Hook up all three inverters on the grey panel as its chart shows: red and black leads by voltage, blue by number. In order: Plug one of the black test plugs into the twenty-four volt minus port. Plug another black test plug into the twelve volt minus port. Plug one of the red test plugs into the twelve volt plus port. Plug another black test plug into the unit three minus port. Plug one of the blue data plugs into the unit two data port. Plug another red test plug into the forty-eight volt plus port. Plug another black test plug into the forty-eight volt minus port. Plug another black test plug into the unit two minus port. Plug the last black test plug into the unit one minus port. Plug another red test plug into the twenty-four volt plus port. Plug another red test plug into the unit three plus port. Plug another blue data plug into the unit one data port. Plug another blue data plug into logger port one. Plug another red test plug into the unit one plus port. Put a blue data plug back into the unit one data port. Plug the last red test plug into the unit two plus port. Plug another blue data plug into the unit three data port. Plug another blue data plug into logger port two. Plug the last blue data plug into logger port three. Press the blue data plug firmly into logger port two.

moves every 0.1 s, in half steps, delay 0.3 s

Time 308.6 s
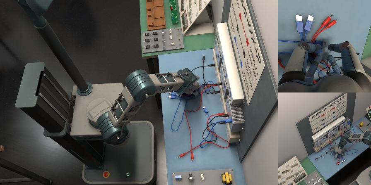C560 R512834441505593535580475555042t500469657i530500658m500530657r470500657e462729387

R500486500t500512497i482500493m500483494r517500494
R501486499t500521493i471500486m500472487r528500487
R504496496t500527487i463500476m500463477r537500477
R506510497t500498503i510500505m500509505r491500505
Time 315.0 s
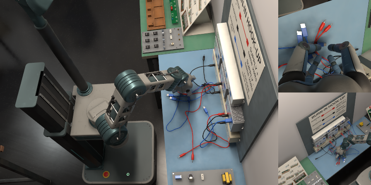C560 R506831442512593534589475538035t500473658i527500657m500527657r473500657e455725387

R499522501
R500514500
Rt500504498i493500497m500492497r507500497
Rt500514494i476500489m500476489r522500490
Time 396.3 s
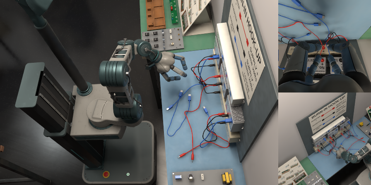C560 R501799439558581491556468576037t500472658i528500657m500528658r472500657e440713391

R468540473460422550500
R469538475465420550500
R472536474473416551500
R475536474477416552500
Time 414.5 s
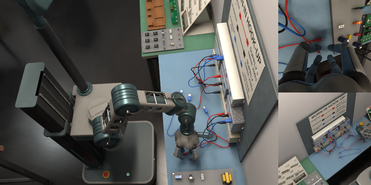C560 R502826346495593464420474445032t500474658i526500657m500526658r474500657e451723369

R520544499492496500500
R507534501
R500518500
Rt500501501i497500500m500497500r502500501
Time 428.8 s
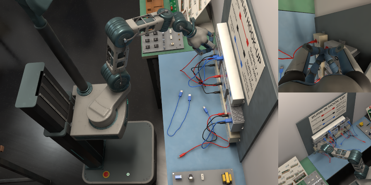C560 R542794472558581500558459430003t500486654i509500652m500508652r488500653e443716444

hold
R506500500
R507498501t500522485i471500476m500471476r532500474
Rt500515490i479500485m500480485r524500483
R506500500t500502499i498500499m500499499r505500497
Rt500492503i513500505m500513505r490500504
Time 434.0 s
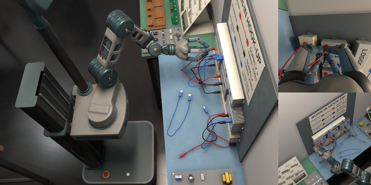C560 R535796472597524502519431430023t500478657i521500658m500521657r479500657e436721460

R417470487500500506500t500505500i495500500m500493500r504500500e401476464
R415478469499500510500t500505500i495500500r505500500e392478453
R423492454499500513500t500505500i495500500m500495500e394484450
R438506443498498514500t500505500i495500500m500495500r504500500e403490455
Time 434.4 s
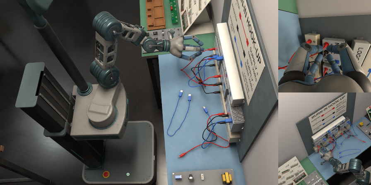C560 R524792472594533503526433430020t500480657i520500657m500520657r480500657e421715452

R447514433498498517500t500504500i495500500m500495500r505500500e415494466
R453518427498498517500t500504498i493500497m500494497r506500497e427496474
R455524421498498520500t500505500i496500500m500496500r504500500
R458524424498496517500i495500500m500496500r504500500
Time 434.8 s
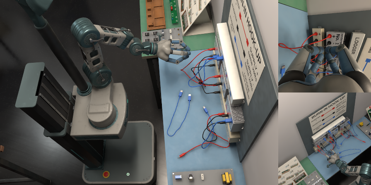C560 R509791462591541504532435431009t500486658i515500657m500514657r485500657e401713443

R474514452498498511500t500504501m500497501r503500501
Rt500506500i494500500m500495500r505500500
Rt500505499i494500499m500494499r507500499
Rt500507496i491500495m500492496r508500496
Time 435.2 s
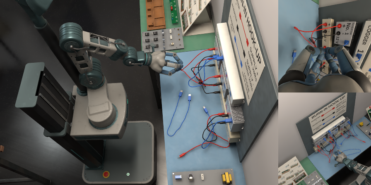C560 R499796447586551506541439433003t500489658i512500658m500511658r487500658e391713440

Rt500507496i491500495m500492496r508500496
R501500499i490500495m500491496r508500496
Rt500508497r509500496
R504504490500498506500t500506497i492500496m500493496r507500496
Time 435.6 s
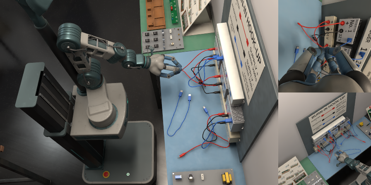C560 R499796446585553505542439433002t500490660i511500660m500511659r488500659e391713440

R507510474498496517500t500500497i498500497m500499497r501500497
R516522450495492536500t500498498i501500498m500501498r499500498e532502494
R526534424493486553500t500497499i502500499m500503499r498500499e572504487
R528546404493480558500t500503499i496500498m500496499r503500499
R530554392495480553500t500510496i486500493m500486494r513500494
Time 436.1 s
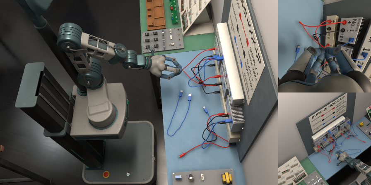C560 R500798443580560506548442434003t500489658i512500659m500511658r488500658e394713440

R527564387499484534500t500505500i495500500m500495500r504500500
R524572381502490513500t500504500i495500500m500495500r504500500
R530574392503496494500r505500500
R544568410504502484500t500503498i495500497m500495497r504500498
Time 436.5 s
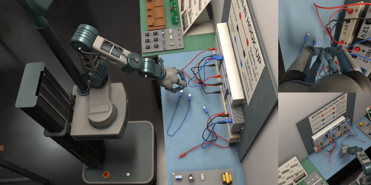C560 R505809423551585511574462445001t500490657i511500658m500510658r489500657e418715433

R561558442503512479500t500506497i491500495m500491495r508500496
R581548474503524476500
R591540501502536480500i492500496
R587532514501548487500t500506497
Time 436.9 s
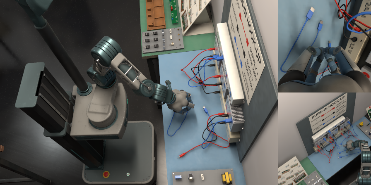C560 R513823402554583514574461445002t500490659i512500659m500511659r488500659e435722418

R576524518500554492500m500492496
R563518520498554493500r507500496
R549510518498544496500
R533504514498530496500t500505497
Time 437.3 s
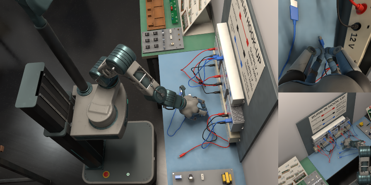C560 R531832401565576499552455427001t500490659i511500659m500510659r488500659e447728421

R519504509497518497500i493500496
R507510507499508499500
R503514503
R500516500m500493496
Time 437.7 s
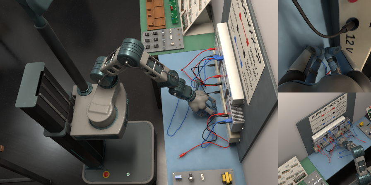C560 R540834403564575481530454416001t500490658i511500659m500510659r488500658e454731429

R497514500r506500496
R497508500
R489506498501496501500t500504498r506500497
R477506495502486504500i494500496
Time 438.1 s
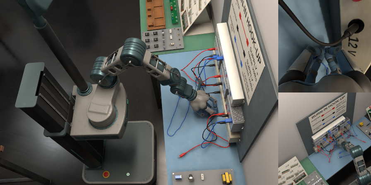C560 R540837404563575479528453416001t500490658i512500659m500510659r488500658e455732429

R466504490502476507500t500510495i486500492m500485492r513500493
R455506486501470511500t500521486i469500478m500469478r529500480
R455502486501464511500t500531477i456500462m500456461r543500463
R455502486502460513500t500532476i455500460m500455459r544500461
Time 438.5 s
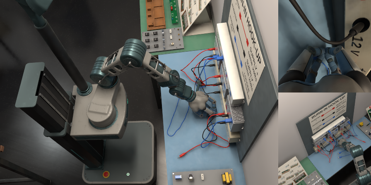C560 R537838403563576484534454418001t500490658i512500658m500510658r489500658e454731425

R455500481503460511500m500456460e478500453
R456502477501458511500r543500462e481504456
R456502474498456509500e489502455
R456506468497454506500i455500461m500456460e493506451
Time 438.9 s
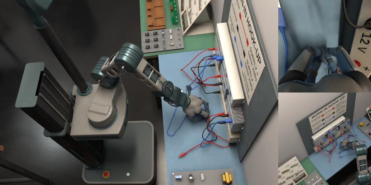C560 R528838401559581500557458429000t500492657i510500657m500508657r490500657e449729417

R453510460499452499500
R450514451501448493500t500531477r543500462
R449518443505446486500i455500460
R458518440512450481500
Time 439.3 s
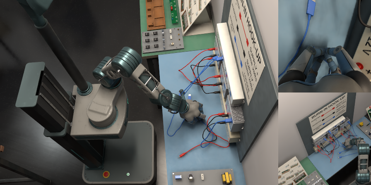C560 R522837398545588512577468445000t500492657i510500657m500508657r491500657e449727413

R474506457505452486500
R481504461502458491500
R484502455501466496500
R487504458501474499500
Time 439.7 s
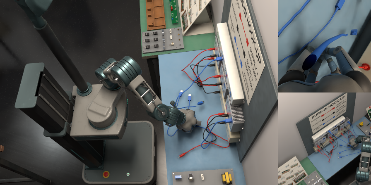C560 R513838388540588525590468470000t500492657i509500658m500508657r491500657e449731401

R490496472500482500500
R497484486
R494466497500496500500t500528480i459500465m500459465r540500467
R480446498t500513491i476500483m500478483r523500484
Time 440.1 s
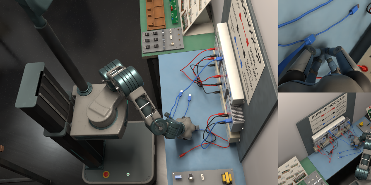C560 R510838381535587534593466490000t500492657i509500658m500508658r491500657e450734393

R474448496t500495498i500500496m500502496r499500497
R484472496t500489501i510500500m500511500r490500501
Rt500490501i509500500r491500500
hold
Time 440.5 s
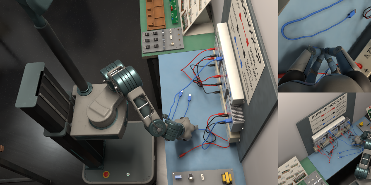C560 R507830380535587534594466493000t500491657i510500658m500509657r490500657e447729396

hold
hold
hold
hold
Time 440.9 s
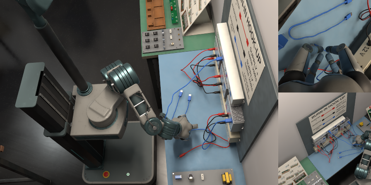C560 R506828380534587535594466493018t500481657i519500657m500518657r481500657e446729396

hold
hold
hold
hold
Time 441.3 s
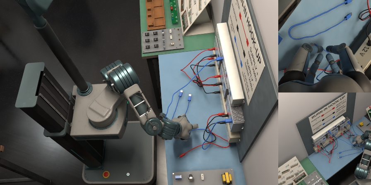C560 R506828380534587535594466493019t500481658i519500657m500519658r480500657e446729396

hold
hold
R500496503499502501500t500499500i501500500m500501500
R499492507499504501500t500497500i503500500m500503500r497500501
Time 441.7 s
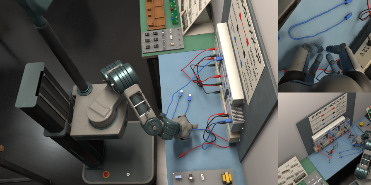C560 R506828380534587535594466493019t500481658i519500657m500519658r480500657e446729396

R495486514497506503500
R494480519496510504500t500496500i504500500m500504500r496500500
R493474526495514506500m500503500r497500500
R490468532495516506500t500496500i504500500m500504500r496500500
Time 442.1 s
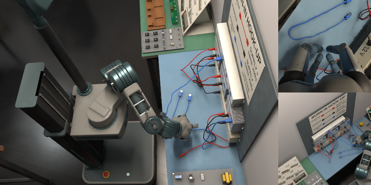C560 R506828381534588534594466492021t500480658i520500657m500520658r480500657e446728398

R486464539495520509500
R485462546493522510500t500497500i503500500m500503500r497500500
R484462550493524510500r498500500
R483464552493526510500m500502500
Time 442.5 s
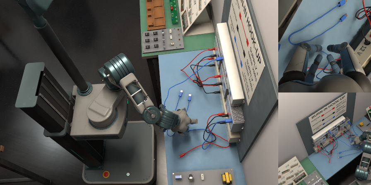C560 R504822386534590527594470483030t500475658i525500657m500525658r475500658e440722410

R483468552493528510500
R484472553493528510500
R484474556495526509500
R486478557495526509500
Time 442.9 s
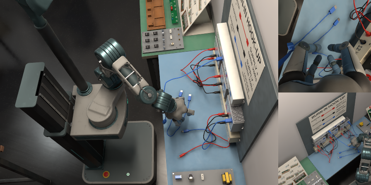C560 R501814396532594516591475467035t500473658i527500657m500527658r473500658e430716424

R487482556492524509500
R488484554492524509500
R490488550492522506500
R491490543492520506500
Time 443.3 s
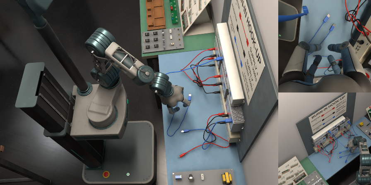C560 R497809408528596506584479450036t500473658i527500657m500528658r473500658e422714434

R493492537493516505500
R494494530494512503500
R495496520497508503500
R499498513499506501500
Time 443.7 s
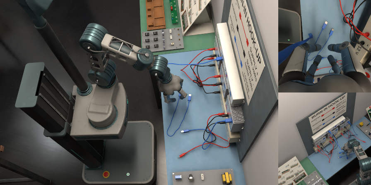C560 R495807417523597496577479439036t500473658i527500657m500528658r473500658e416713438

R500498506
hold
hold
hold
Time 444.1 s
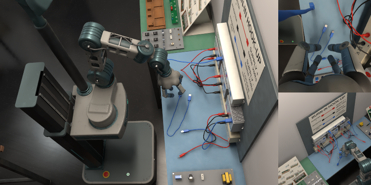C560 R494806421522597493573479435036t500473658i527500657m500528658r473500658e415713439

hold
hold
hold
hold
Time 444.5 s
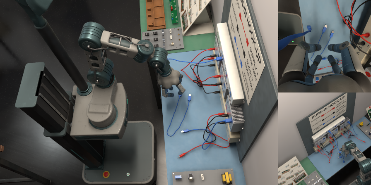C560 R494806421522597493573479435036t500473658i527500657m500528658r473500658e415713439

hold
hold
hold
hold
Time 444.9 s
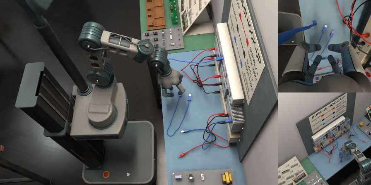C560 R494806421522597493573479435036t500473658i527500657m500528658r473500658e415713439

hold
hold
hold
hold
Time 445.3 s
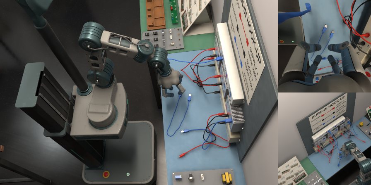C560 R494806421522597493573479435036t500473658i527500657m500528658r473500658e415713439

hold
hold
hold
hold
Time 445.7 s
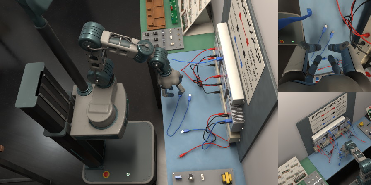C560 R494806421522597493573479435036t500473658i527500657m500528658r473500658e415713439

hold
hold
hold
hold
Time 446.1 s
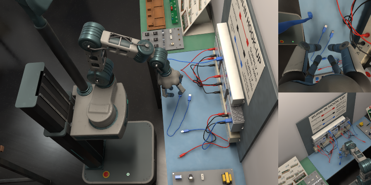C560 R494806421522597493573479435036t500473658i527500657m500528658r473500658e415713439

hold
hold
hold
hold
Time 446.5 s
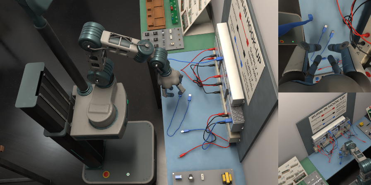C560 R494806421522597493573479435036t500473658i527500657m500528658r473500658e415713439

hold
hold
hold
hold
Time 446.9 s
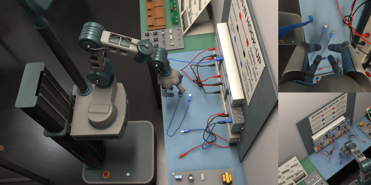C560 R494806421522597493573479435036t500473658i527500657m500528658r473500658e415713439

hold
hold
hold
hold
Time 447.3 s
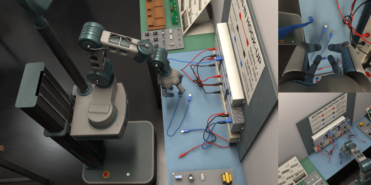C560 R494806421522597493573479435036t500473658i527500657m500528658r473500658e415713439

hold
hold
hold
R499502507499500501500
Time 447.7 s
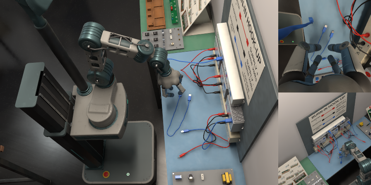C560 R494806421522597493573479435036t500473658i527500657m500528658r473500658e415713439

R499504516
R498508526497502503500
R497512527494502503500
R497520521492502503500
